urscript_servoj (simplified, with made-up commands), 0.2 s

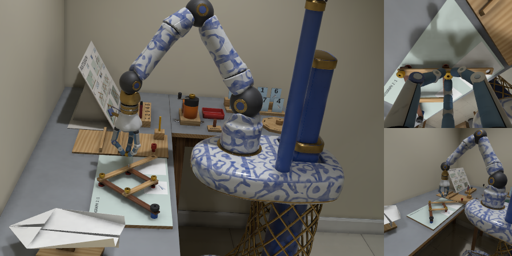R joints 32 32 44 119 -34 42 -161, 453 26 90, 0 -1 -100, -97 -26 0, 13, tips 0 -14 146, 13 7 146, -14 8 145. Torso joints 531. Base. Camera 420 1538 862, -11 -91 -40, -99 7 10
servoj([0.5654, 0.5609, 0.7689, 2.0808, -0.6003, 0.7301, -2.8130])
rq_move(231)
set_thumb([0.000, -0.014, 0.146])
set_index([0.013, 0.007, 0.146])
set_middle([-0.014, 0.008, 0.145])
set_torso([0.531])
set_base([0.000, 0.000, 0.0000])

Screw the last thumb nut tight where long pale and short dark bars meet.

servoj([0.5812, 0.5837, 0.8298, 2.1039, -0.6542, 0.7275, -2.8420])
rq_move(255)
set_thumb([0.000, -0.004, 0.141])
set_index([0.001, -0.001, 0.139])
set_middle([-0.001, 0.002, 0.139])
set_base([0.000, 0.000, 0.0002])
